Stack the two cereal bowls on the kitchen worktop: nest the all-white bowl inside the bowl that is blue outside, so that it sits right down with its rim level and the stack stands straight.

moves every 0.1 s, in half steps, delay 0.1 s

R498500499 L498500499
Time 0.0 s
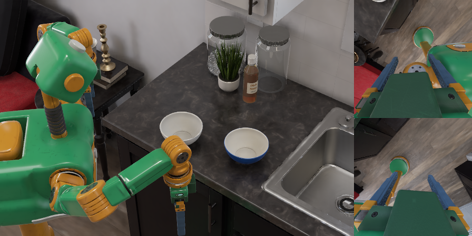C542 R487791481499600500509500400080e444746459 L424787585500600499509499400080e394747622

L503504503500496500500
L510512509499488498500
L520520518497478495500
L528526525497472495500
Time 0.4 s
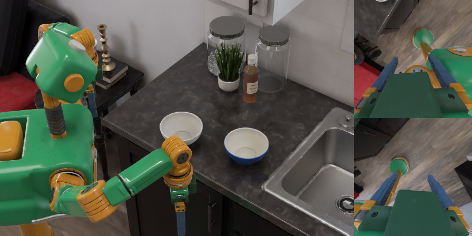C542 R487791480499600500509500400080e444746459 L426788586501600499515498401080e394747623

L533528529497468495500
L535532529496464493500
L535532529497464491500
L535532529498464491500
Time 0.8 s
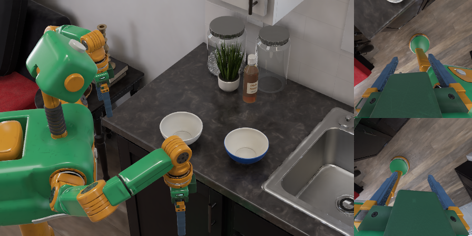C542 R487791481499600500509500400080e444746459 L433795592505600496539494408080e397753628

L535534529498462493500
L535534529498462493500
L537534530498464491500
L537534530498464491500e509534513
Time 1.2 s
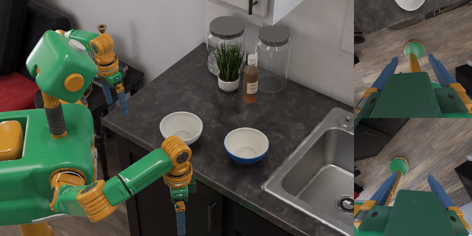C542 R487791481499600500509500400080e443746459 L442803598511599495563489423080e400761633

L535534529500464494500e498520508
L533534529500464494500e489506501
R496500499 L533536529498462491500e484500497
L533536529498462491500
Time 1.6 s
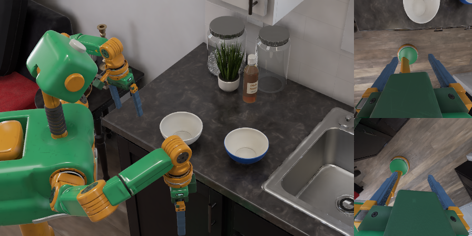C542 R487791481499600500509500400080e443746459 L450811605516599496581485443080e400767634

L531536530498464491500
L533536529498464491500
L533538529498462491500
L531540528498462491460
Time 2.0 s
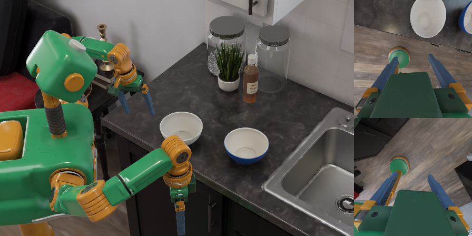C542 R487791481499600500509500400080e443746459 L458819611521598499592479467080e399767634

L530540526498464493460
L528542525498464493460
L526544524498462491475
L525546522497462491500
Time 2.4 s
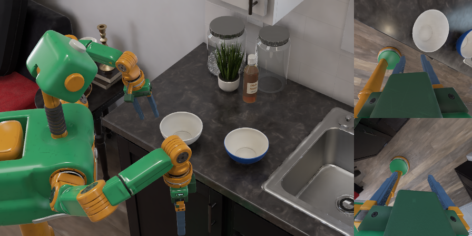C542 R487791481499600500509500400080e443746459 L464829617525597502597475494040e402769635

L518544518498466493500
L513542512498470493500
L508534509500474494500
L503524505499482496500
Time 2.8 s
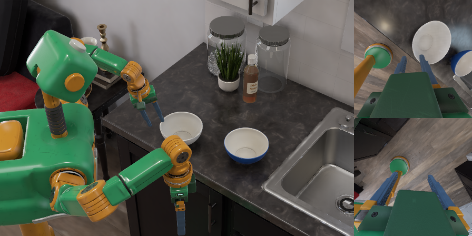C542 R487791481499600500509500400080e443746459 L468838621528596506594471518034e405773636

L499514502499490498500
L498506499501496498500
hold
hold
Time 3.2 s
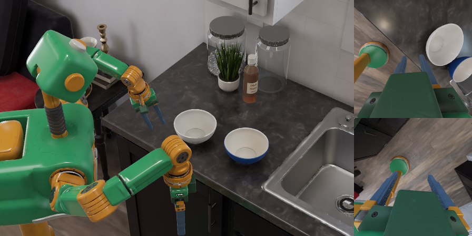C542 R487791481499600500509500400080e443746459 L469841621529595508592470525034e405774637

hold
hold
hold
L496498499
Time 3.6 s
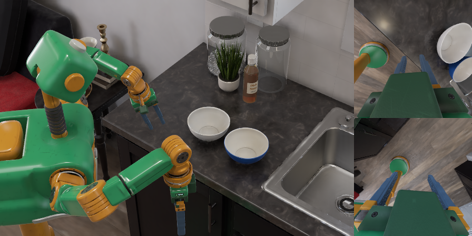C542 R487791481499600500509500400080e443746459 L469841621529595508592470524034e405774637

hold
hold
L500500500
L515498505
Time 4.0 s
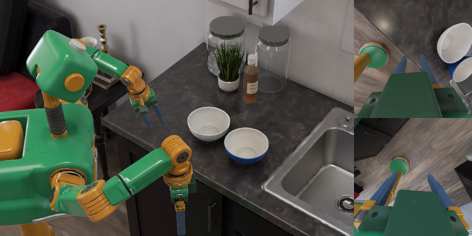C542 R487791481499600500509500400080e443746459 L469841621529595508592470524034e405774637

L533496508
L551496511
L563496512499498498500
L569498514
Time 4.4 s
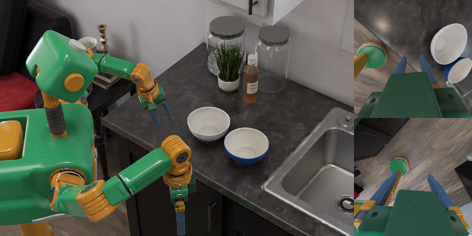C542 R487791481499600500509500400080e443746459 L477840623529595507592470525034e411784637

L569504512
L562524510
L549540510
L533544508501500496500
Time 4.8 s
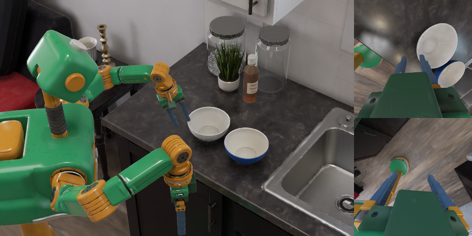C542 R487791481499600500509500400080e443746459 L492844626529595507592470526034e424797633

L517540505
L507528504
L504518501
L502508501
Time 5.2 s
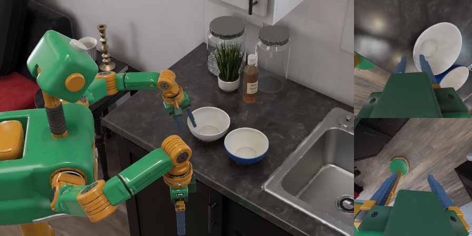C542 R487791481499600500509500400080e443746459 L496851627530595507592470526034e428801630

hold
hold
L498498499500500500466
hold
hold
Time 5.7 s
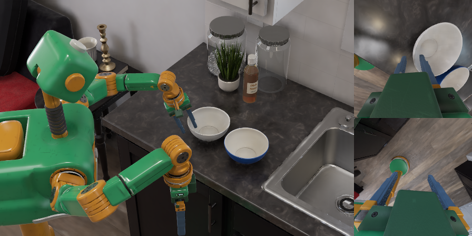C542 R487791481499600500509500400080e443746459 L496852628530595507591469526026e428801630

hold
L496500499
L497486497
L497468497
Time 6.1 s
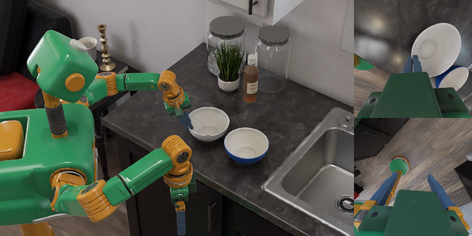C542 R487791481499600500509500400080e443746459 L497852628531595507591469526003e428801630

L504442495
L510422488
L523412473
L537412461
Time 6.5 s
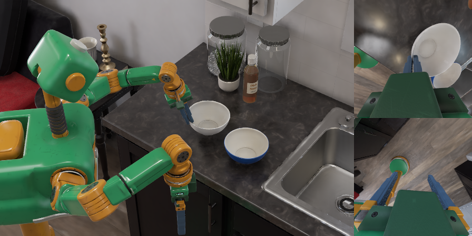C542 R487791481499600499509500400080e443746459 L497844627529595507592470526003e431798630

L551428448
L562446437e568468453
L570468431e567468443
L573488430502500494500
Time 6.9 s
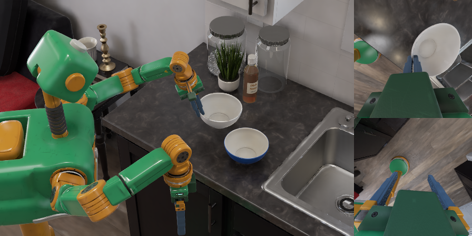C542 R487791481499600499509499400080e443746459 L506827618528596507592471526003e446791621

L565508434
L554522443
L539526459
L526522474
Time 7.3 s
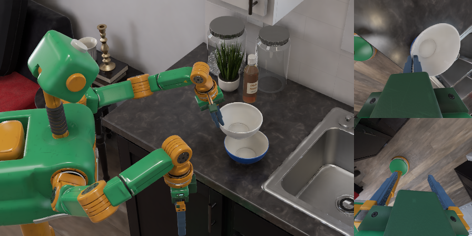C542 R487791480499600499509500400080e443746459 L523828602528596507592471526003e458787607

L512514489
hold
hold
hold
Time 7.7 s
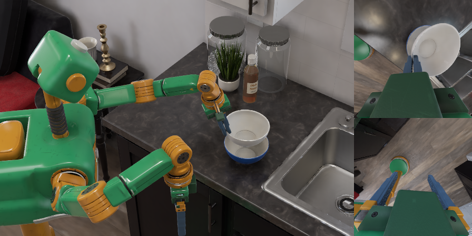C542 R487791480499600500509500400080e443746459 L527831599529595507592470526003e460787602

L496498499
L496498499501500496500
L498508499
L500524500
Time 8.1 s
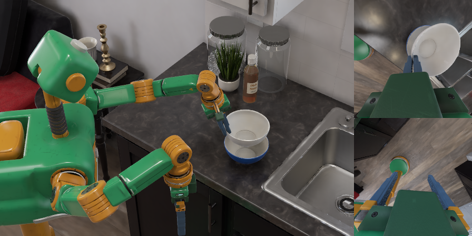C542 R487791481499600500509500400080e443746459 L527831599530595507591469526003e459787603

L502538501
L502546501499500496500
L500544500
L498536499
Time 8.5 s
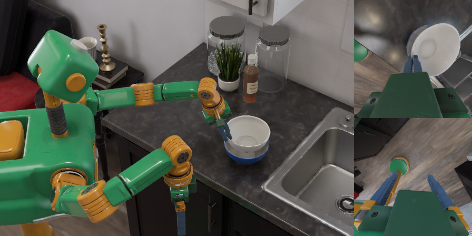C542 R487791481499600500509500400080e443746459 L528838599531595507591469526003e459791602

L496526499
L496514499
hold
L496500501
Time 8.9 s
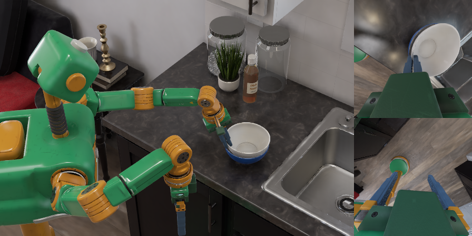C542 R487791481499600500509500400080e443746459 L528846599531595507591468526003e458794602

hold
hold
hold
L498500501500500500524
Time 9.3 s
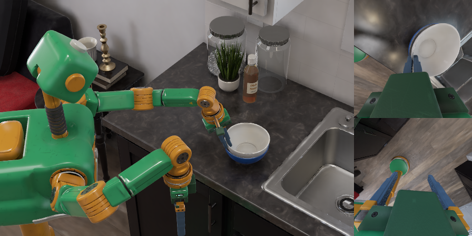C542 R487791480499600500509500400080e443746459 L528846599532595507591468526003e458794602

hold
hold
hold
L494490498
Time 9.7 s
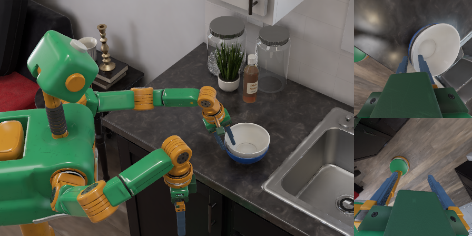C542 R487791480499600500509500400080e443746459 L528846599531595507591468526027e459794602

L490472499
L484450497500500500540
L476432495500500500540
L468422495500500500540
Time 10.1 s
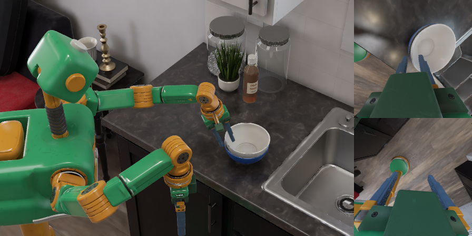C542 R487791480499600500509500400080e443746459 L527841598532595507591468526040e458793604

L461422492
L461432492
L464450494
L474472496501500502500
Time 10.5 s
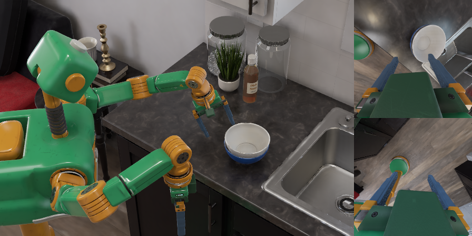C542 R487791480499600500509500400080e443746459 L521826597533594507591467526080e456788609

hold
L496496501
hold
hold
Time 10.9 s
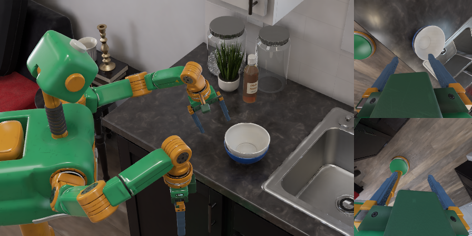C542 R487791480499600500509500400080e443746459 L517820596532595507591467526080e456787610

hold
hold
hold
hold
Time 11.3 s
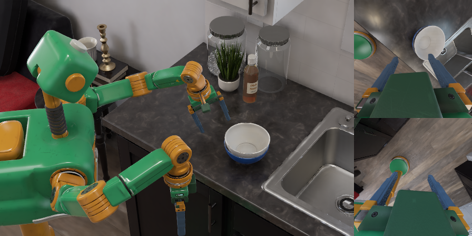C542 R487791480499600500509500400080e443746459 L517820596531595507591468526080e456786610

hold
hold
hold
hold
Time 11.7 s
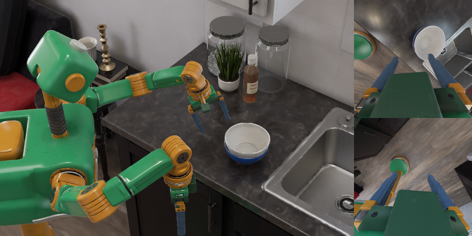C542 R487791480499600500509500400080e443746459 L517820596531595507591468526080e456786610

done
